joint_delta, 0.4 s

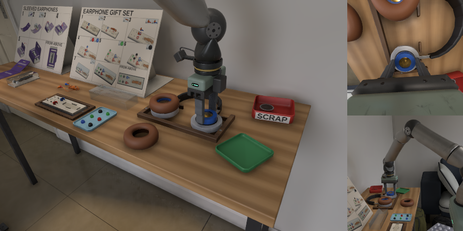R joints 30 54 -13 80 15 47 46, 523 -380 42, 0 0 -100, 100 -8 0, 55. Torso joints 500. Camera 29 -608 374, 70 48 -53, 53 -84 -6

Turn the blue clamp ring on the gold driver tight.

R431522386496622524915490
